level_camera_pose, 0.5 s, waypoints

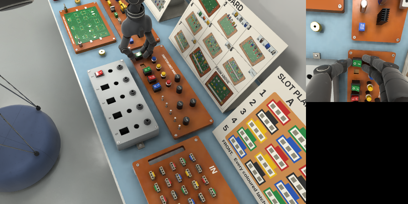R -53 736 728, 0 100 0, 91 0 41, 27, tips 0 -25 177, 15 24 179, -15 24 178. Base. Camera 779, 1 83 56, 100 -1 0
R487684432500600500591500541027t500500500i500500500m500500500 B500500500

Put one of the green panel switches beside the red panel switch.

R487681432500600500591500541012t500505498i500497499m500497499
